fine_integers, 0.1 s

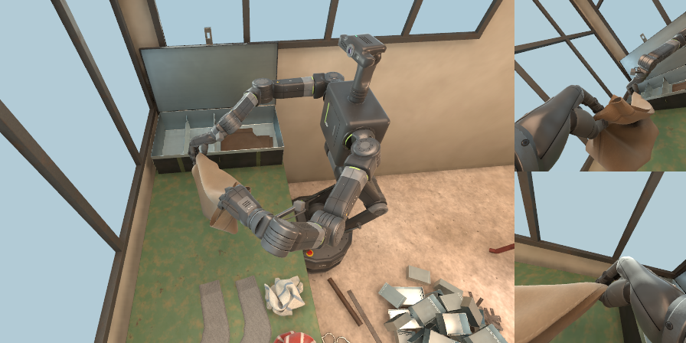R 660 81 1080, 28 32 -91, 95 -25 20, 0, tips 15 39 125, 22 51 126, 5 51 126, -12 47 122, -28 49 109. L 512 418 1265, 35 -50 -79, -46 64 -61, 4, tips 15 -36 124, 22 -55 126, 10 -56 128, -13 -48 122, -27 -49 109. Base. Camera 489 870 1933, -7 -64 -77, -99 11 0
66028,8109,107966,-23296,-18801,-6543,0,1458,3902,12481,2244,5119,12598,544,5061,12590,-1230,4726,12195,-2753,4932,10872,51193,41817,126475,-8554,26687,-9126,400,1505,-3636,12414,2164,-5452,12636,975,-5620,12820,-1271,-4750,12175,-2737,-4908,10933,0,0,0

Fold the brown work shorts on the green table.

67104,7639,108752,-23330,-19906,-5600,0,2041,7909,10244,1787,2613,11293,493,3741,11877,-1229,4778,12190,-2745,4929,10872,50715,43088,122189,-8500,27033,-8682,0,2057,-7506,10334,1900,-3032,11451,529,-3900,11912,-1286,-4766,12116,-2746,-4904,10934,-13,-4,1
